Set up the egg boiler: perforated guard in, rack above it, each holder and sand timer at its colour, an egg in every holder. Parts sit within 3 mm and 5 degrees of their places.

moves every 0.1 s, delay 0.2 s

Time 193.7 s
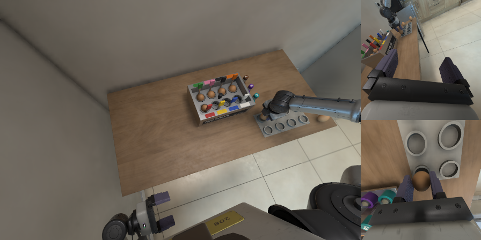C570 R616678326524597508529500404038e646578276 L490649222594518529515554417094e472639131

R477453504499508500500
R471456506500513500500
R464462507500521500500
R460467508500529500500
R456472508500534500500
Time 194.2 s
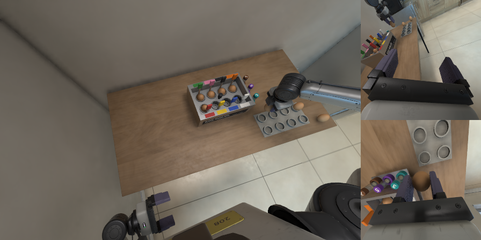C570 R605654328524597504515500401038e646574276 L490649222594518529515554417094e472639131

R453476508500537500500
R450480509500539501500
R449483510500541501500e472513533
R448486509500541500500
R448488510500541500500
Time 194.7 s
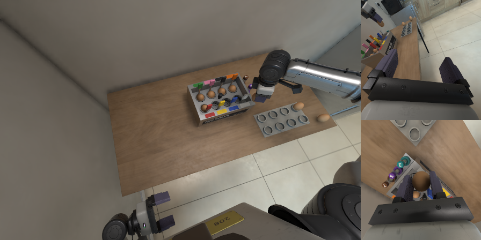C570 R581640333521597489453500412038e635582292 L490649222594518529515554417094e472639131

R447492510500540500500
R448494510500537500500
R454499508500526500500
R464505507500515500500
R477512504501507501500
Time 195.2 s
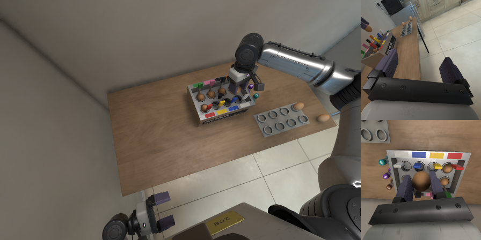C570 R554636338509597477408500462038e618589306 L490649222594518529515554417094e472639131

R488514502
R496510501
R500504501500500500500
hold
hold
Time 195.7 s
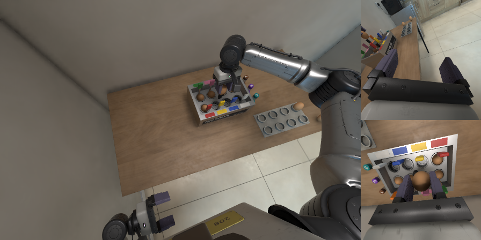C570 R545641339507597477404500470038e613592308 L490649222594518529515554417094e472639131

R500509499
R500519499
R500532498
R500541498e496513498
R502547495e496515497
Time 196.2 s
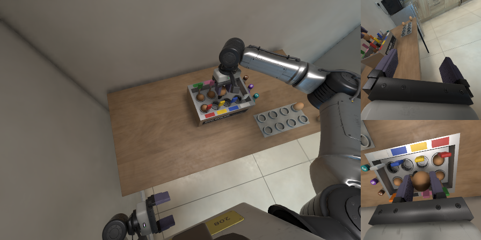C570 R546646339507597477404500470038e612595307 L490649222594518529515554417094e472639131

R503546493e497516495
R503540493
R501531495500500500500
R500521498
R500513500
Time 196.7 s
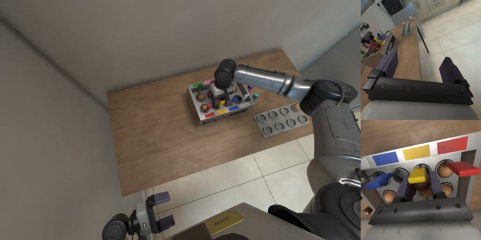C570 R547668336507597477404500470038e610603305 L490649222594518528515554417094e472639131

R500509500
R500508500
R500506500
R500502500500500500510
R500500500500500500508
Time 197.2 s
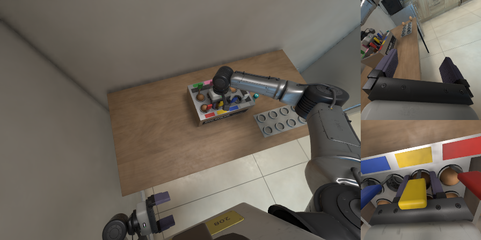C570 R546675336507597477404500470038e609605305 L490649222594518529515554417094e472639131

hold
hold
hold
hold
hold
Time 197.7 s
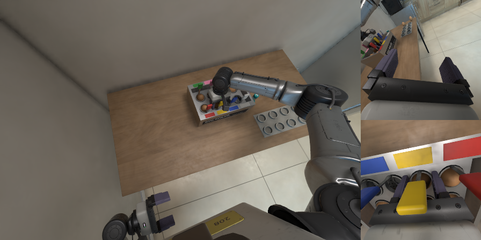C570 R546675336507597477404500470046e609605305 L490649222594518529515554417094e472639131

hold
hold
hold
hold
hold
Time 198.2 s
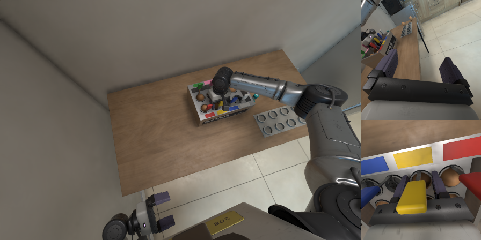C570 R546675336507597477404500470046e609605305 L490649222594518529515554417094e472639131

hold
R500489500
R500476500500500500512
R500463501
R501457500
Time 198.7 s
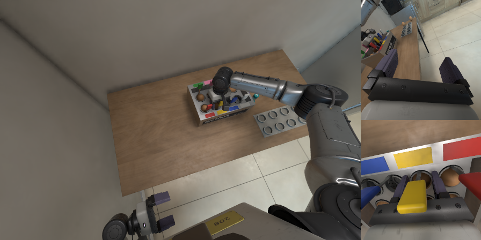C570 R546672336507597477404500470046e610603305 L490649222594518529515554417094e472639131

R506455500
R514460500
R526469501500499500500
R537476501500498500500e527478487
R547484502499497500500e531478482
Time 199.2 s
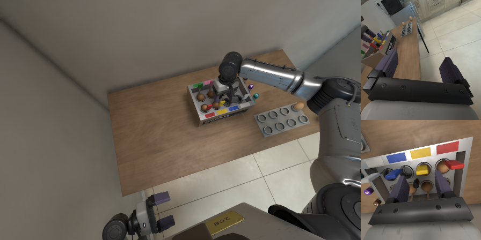C570 R550651336507597477405500470058e618594304 L490649222594518529515554417094e472639131

R553491502499495500500
R555498502500493500500
R555501502500492500500
R556505502500492499500
R556507502500492499500
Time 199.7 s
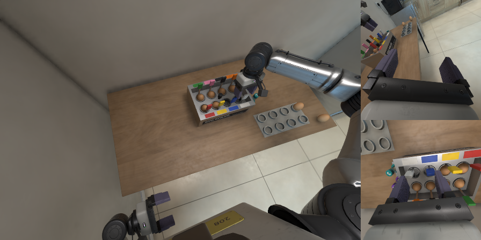C570 R576645337509597478407499462058e633585293 L490649222594518529515554417094e472639131

R555509502500491500500
R555510502500491500500
R555511502500492500500
R555511502500492500500
R555512502500492499500
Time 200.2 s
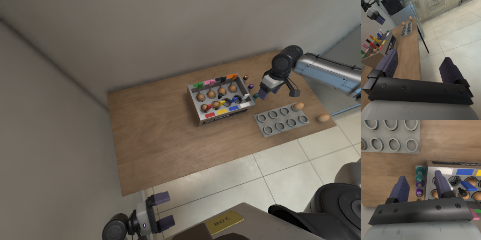C570 R604650338512597479414499448058e642578282 L490649222594518529515554417094e472639131

R554512502501491499500
R554513502501491500500
R554513502500492500500
R554515502500492499500
R553516503500492499500
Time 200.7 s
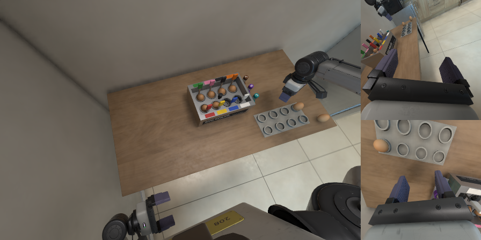C570 R633656339515597481423499436058e646575277 L490649222594518529515554417094e472639131

R552518503500493500500
R550521502500495500500
R546524502501496500500
R539527502
R526527501e488518514
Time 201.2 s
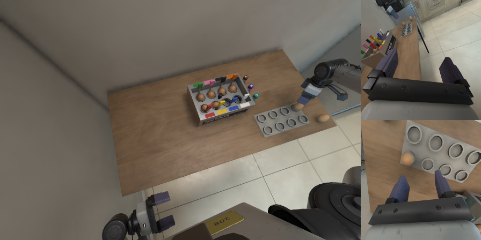C570 R660665341517597483431499428058e644580279 L491649222594518529515554417094e472639131

R514524501e489517512
R504514502
R501507500
hold
hold
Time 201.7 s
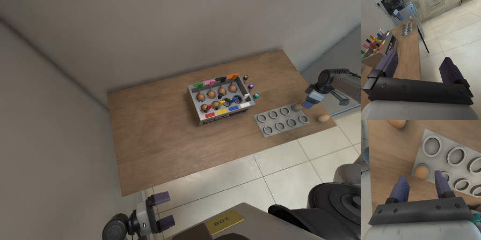C570 R670676341517597484432500427058e640587283 L490649222594518529515554417094e472639131

hold
R499500500
R499506500
R500518500
R499526500
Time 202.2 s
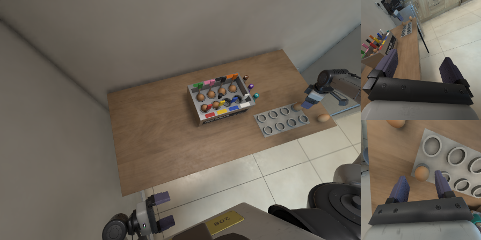C570 R670677341518597484432500427058e640588283 L491649222594518529515554417094e472639131

R499526500
R500518500
R501509500
hold
hold
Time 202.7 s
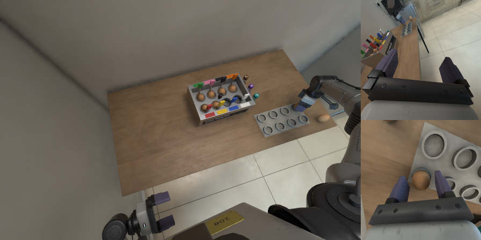C570 R670687341517597484432500427058e635596287 L490649222594518529515554417094e472639131

R500500500500500500476
hold
hold
hold
hold
hold
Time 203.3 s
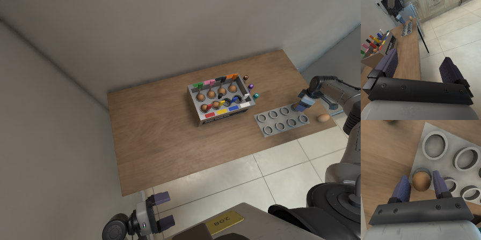C570 R670687341517597484432500427042e634596287 L490649222594518529515554417094e472639131

hold
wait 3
R498491500
R494481501
R485472502
R474468503500502500500
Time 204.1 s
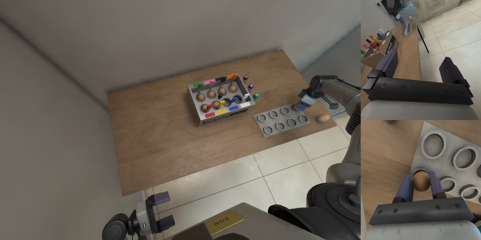C570 R669684341518597484432500427038e637593285 L490649222594518529515554417094e472639131

R463468503500504500500
R456470503500505500500
R452473504500507501500
R451475504499509501500
R450478504499510501500
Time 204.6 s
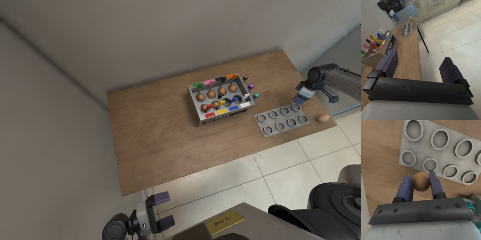C570 R650668343517597483427501432038e643581280 L490649222594518528515554417094e472639131

R448479505500511500500
R448480505500511500500
R448481505500510500500
R449482504499510501500e492501512
R448482504499510501500e490501514
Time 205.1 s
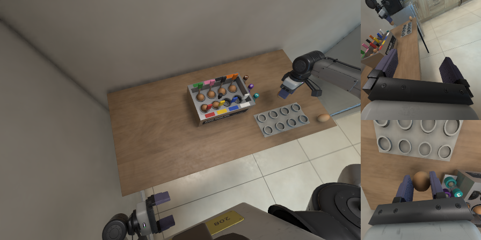C570 R624657345513597480416501446038e642580283 L490649222594518528515554417094e472639131

R448481505500510500500
R448482505500510500500
R448482504500510500500 L500500500
R448482504500510500500
R452483504500507500500
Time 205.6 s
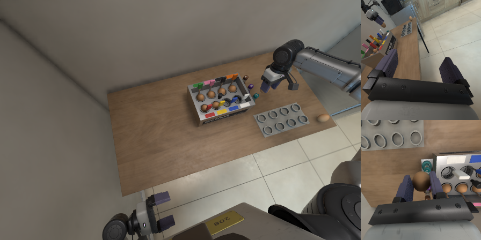C570 R596647348510597478408500461038e636581292 L491649222594518530516554418094e474638131

R457485504499505501500
R467489503
R477492502500501500500
R488496501
hold
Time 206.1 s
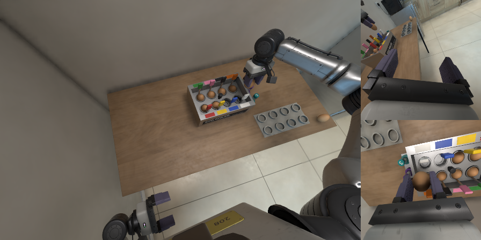C570 R576640349508597477405500469038e627585300 L491649222594518530516554418094e474638131

hold
hold
hold
R500509500500501500500
R500519499
R500532498
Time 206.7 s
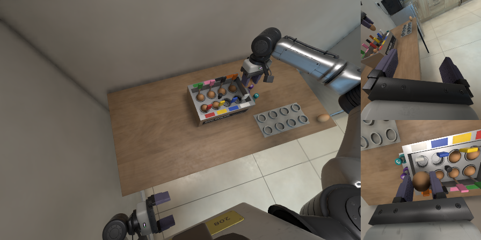C570 R575641349508597477405500469038e627585300 L491649222594518530516554418094e474638131

R500541498e496512500
R501547495e495512501
R502546493
R502540493
R501531495
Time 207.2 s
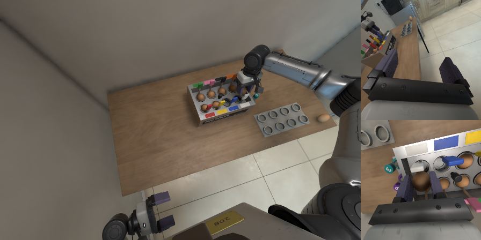C570 R577662347507597477404500471038e625592299 L491649222594518528515554417094e472639131

R501521498
R501514500
R500509501
R500508500
R500505500
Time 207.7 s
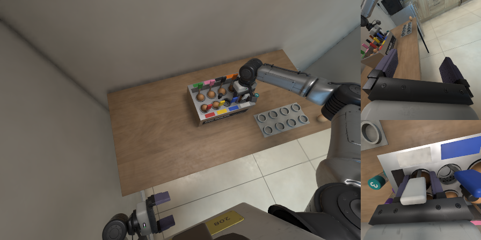C570 R577673345507597477404500471038e623597299 L491649222594518529515554417094e472639131

R500502500500500500510
R500499500500500500508
hold
hold
hold
hold
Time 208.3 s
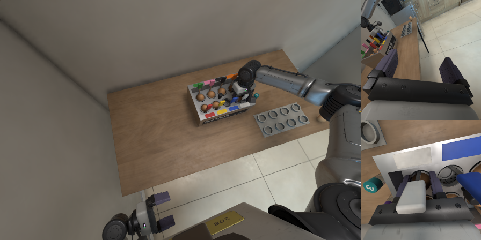C570 R577675345507597477404500471045e622597299 L491649222594518529515554417094e472639131

hold
hold
hold
R500489500
R500477500
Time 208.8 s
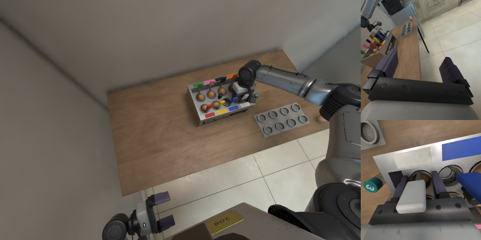C570 R577675345507597477404500471046e622597299 L491649222594518529515554417094e472639131

R500463501
R501456501
R505454501
R511459501
R520470502501500501500
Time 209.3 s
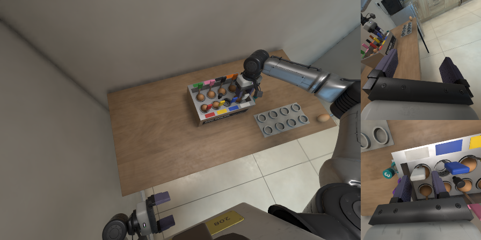C570 R578656346507597477404500471046e627590298 L490649222594518529515554417094e472639131

R529482504503500501500
R539498505505500501500
R545509506506500502500
R548518507507500502500
R548522507508500502500
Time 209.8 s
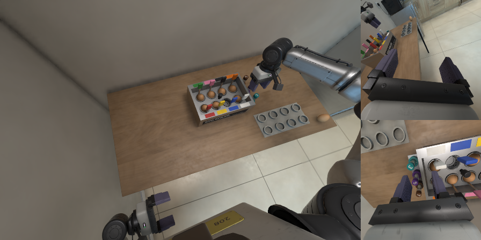C570 R594650348505598483404500471046e636583290 L490649222594518529515554417094e472639131

R547525507508500502500
R546526507508500502500
R544525507507500502500
R540523506506500502500
R533518505504500501500
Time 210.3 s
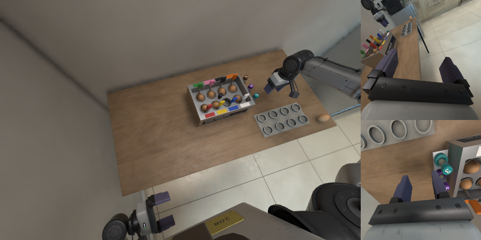C570 R618662351501600496404500471046e641582283 L491649222594518529515554417094e472639131

R524514503
R513508502501500500500
hold
hold
hold
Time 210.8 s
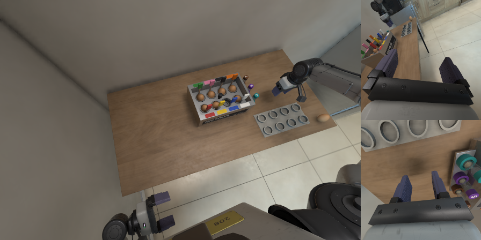C570 R629668353500600500404500471046e642583282 L490649222594518529515554417094e472639131

hold
hold
hold
R499500500
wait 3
B503499495
B509499481
B517499463
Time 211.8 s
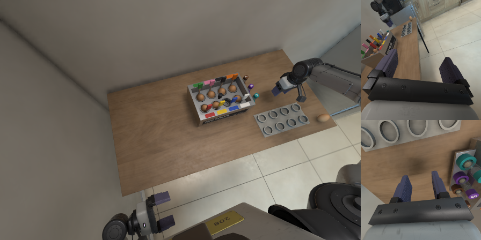C570 R628668353500600500404500471046e642583282 L491649222594518528515554417094e472639132

R500499502 B522499453
B521500455
B514500470
hold
hold
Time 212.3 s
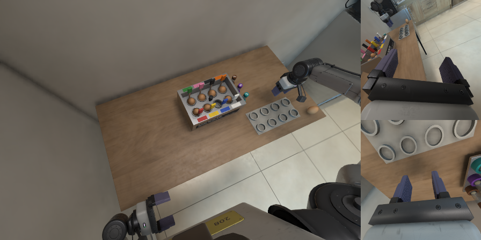C569 R632667351500600500404500474046e644582279 L491648225595518526513555417094e469638135

hold
hold
hold
hold
hold
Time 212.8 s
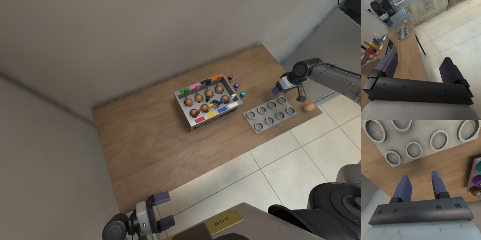C570 R632670349500600500404500472046e644585278 L492651220595518527514554417094e473641129

hold
hold
R504492499500500500512
R510485498500499500500
R522485495499494499500
R533492493497486499500
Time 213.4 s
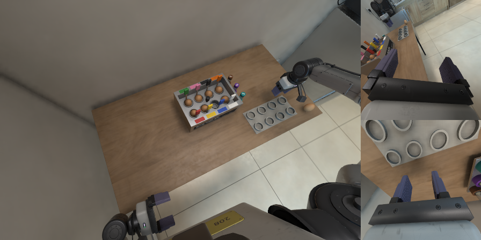C570 R632668348500600500404500472046e645583277 L492651220595518527514554417094e473641129

R544502490495475498500
R550508489494466496500
R553513487494462495500
R553515488494461494500
R554517489495460493500
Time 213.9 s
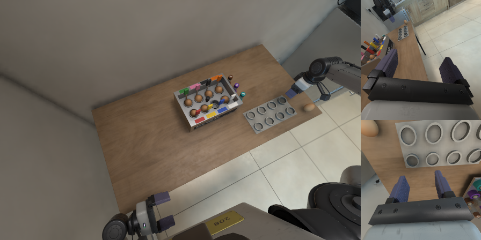C570 R653667344505600494422500437058e646582275 L492651220595518527514554417094e473641129

R553517490496461493500
R551517490497465493500
R547515491499470493500
R538512493500480495500
R528509495500490498500
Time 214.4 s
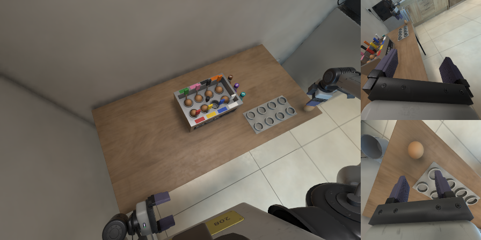C570 R680676338520598495477499403058e645588275 L492651220595518527514554417094e473641129

R515505498500497499500
R505502499
hold
hold
hold
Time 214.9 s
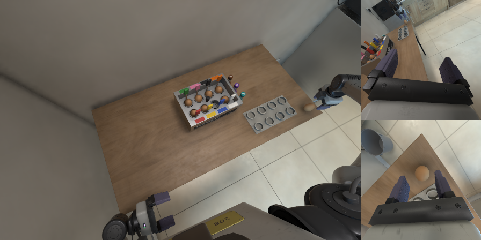C570 R689679336524597498491500400058e643592276 L492651220595518527514554417094e473641129

hold
R500508501
R500515501
R499521500
R499522500
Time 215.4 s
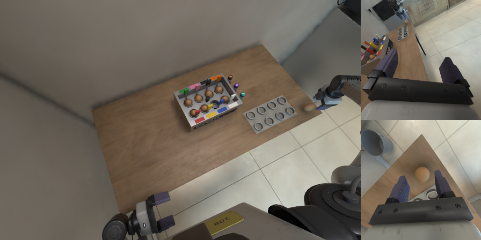C570 R690682336524597498490500400058e641595278 L492651220595518527514554417094e473641129

R500519500
R500514501
hold
R500502501
R501500500
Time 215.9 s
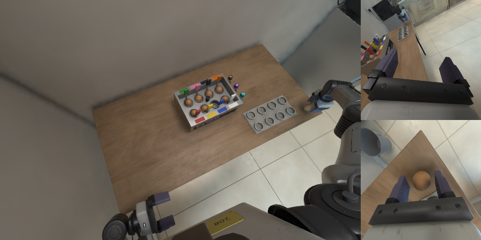C570 R689690336524597498490500400058e635604281 L492651220595518527514554417094e473641129

R500500500500500500476
hold
R500500500
hold
hold
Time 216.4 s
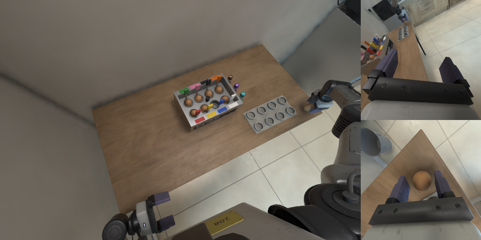C570 R690690336524597498490500400048e635604282 L492651220595518527514554417094e473641129

hold
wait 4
R500500499
hold
hold
hold
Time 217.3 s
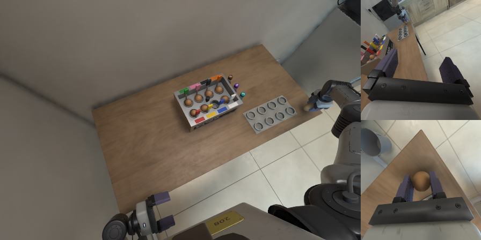C570 R689690336524597498490500400038e635604281 L492651220595518527514554417094e473641129

R497491500
R491482500
R482475500500501500500
R469474500500502500500
R457474500500504501500
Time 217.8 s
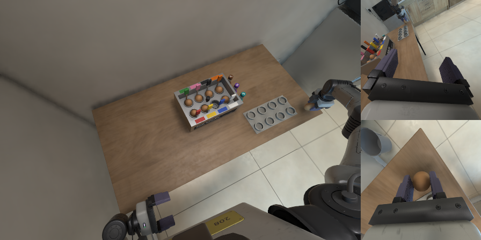C570 R687685336524597498490500400038e642595277 L492651219595518527514554417094e473641129

R451474500500506501500
R449476500500509501500
R448477500499511500500
R447479500499513500500
R447480500500514501500
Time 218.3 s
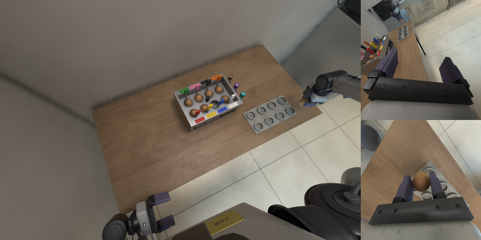C570 R664672336524597496480501402038e649580271 L492651220595518527514554417094e473641129

R447480500500514501500
R447481500500514500500
R445482501500515500500
R445482500500515501500e494503511
R446482500499514501500
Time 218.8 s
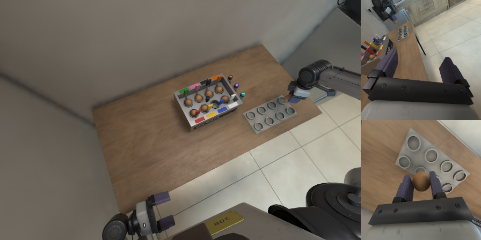C570 R637662336522597490457501410038e648579272 L492651220595518527514554417094e473641129

R447482501499514500500
R446483500499514500500
R445482500500514500500
R446482500500514500500
R447482500500514500500
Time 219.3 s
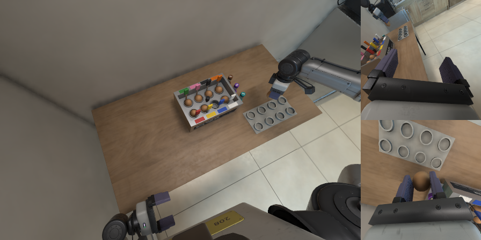C570 R609653336519597484435500424038e643583280 L492651220595518527514554417094e473641129

R447484500500514501500
R446484500500515501500
R445485500500514500500e474511525
R445485500500513500500e472510525
R445487500500512500500e469512525
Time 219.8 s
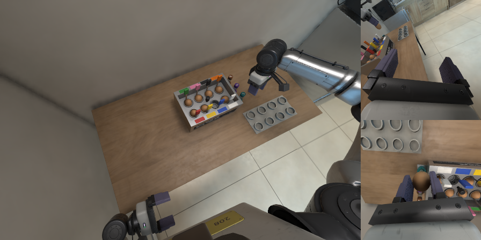C570 R581644337514597480418500443038e632590291 L492651219595518527514554417094e473641129

R446490500500510500500e468511524
R450494501500506500500
R458499501500503501500
R471507500500502501500
R484512500
